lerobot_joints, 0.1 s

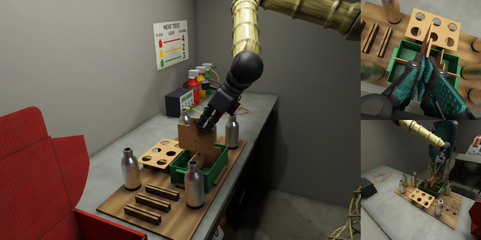R joints 114 29 58 119 67 76 119, 719 -77 220, 51 -23 -83, -42 -91 -1, 2. Torso joints 702. Camera 736 672 555, 7 -92 -39, -100 -5 -6
{"j1.pos": 114.2, "j2.pos": 28.9, "j3.pos": 57.9, "j4.pos": 119.4, "j5.pos": 66.8, "j6.pos": 76.2, "j7.pos": 118.8, "grip.pos": 2, "t1.pos": 702.0}

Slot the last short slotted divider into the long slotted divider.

{"j1.pos": 113.7, "j2.pos": 28.7, "j3.pos": 57.6, "j4.pos": 119.3, "j5.pos": 66.2, "j6.pos": 76.0, "j7.pos": 119.2, "grip.pos": 0, "t1.pos": 701.9}
